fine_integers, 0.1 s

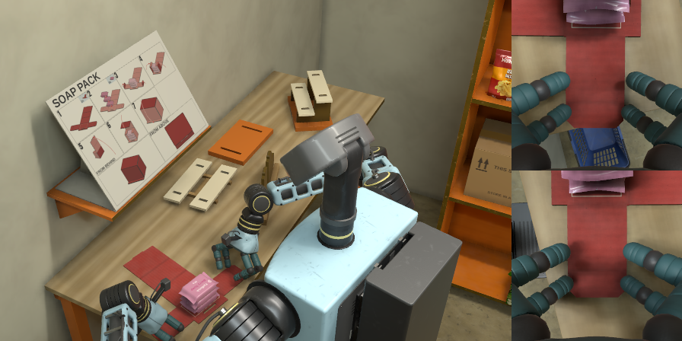R 412 -98 811, 2 50 -87, 100 -4 0, 44, tips 19 -30 114, 19 30 115, -19 31 115, -19 -31 115. L 420 126 812, -2 -50 -86, -100 4 0, 47, tips 19 33 116, 19 -31 115, -19 -33 116, -19 33 116. Base. Camera -372 733 2021, 51 -61 -60, -77 -64 -1
41229,-9762,81102,-19644,-18941,-5270,4383,1857,-2983,11423,1857,3020,11469,-1857,3127,11497,-1857,-3143,11513,42028,12637,81192,18820,-19589,5096,4713,1857,3282,11629,1857,-3052,11507,-1857,-3320,11638,-1857,3295,11628,0,0,0

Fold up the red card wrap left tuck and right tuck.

41280,-9755,81037,-19648,-18934,-5273,3496,1857,-2658,11366,1857,2387,11191,-1857,2459,11273,-1857,-2627,11474,42107,12656,80957,18826,-19568,5085,4241,1857,3077,11631,1857,-2528,11240,-1857,-2761,11479,-1857,2736,11470,1,19,-1
